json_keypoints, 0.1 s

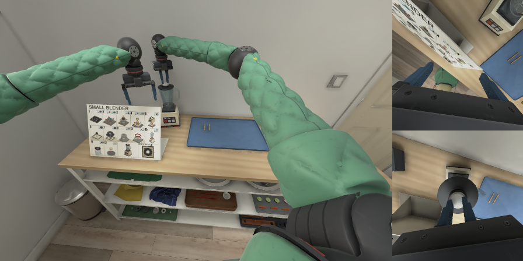R 1021 -226 324, 1 0 -100, -1 -100 0, 22. L 797 -56 321, 0 0 -100, 0 -100 0, 110. Base. Camera 141 -37 597, 71 -34 -61, -42 -91 0
{"right": {"points": [1020.7, -225.4, 444.4, 1021.8, -204.5, 324.4, 1021.2, -246.7, 324.4]}, "left": {"points": [796.7, -55.8, 441.0, 796.7, -120.6, 320.8, 796.7, 9.4, 321.1]}, "base": [0.0, 0.0, 0.000]}

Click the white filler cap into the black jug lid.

{"right": {"points": [1022.0, -225.1, 429.1, 1022.2, -204.8, 309.0, 1021.6, -246.8, 309.2]}, "left": {"points": [798.0, -55.8, 440.7, 797.9, -120.6, 320.6, 797.8, 9.4, 320.8]}}
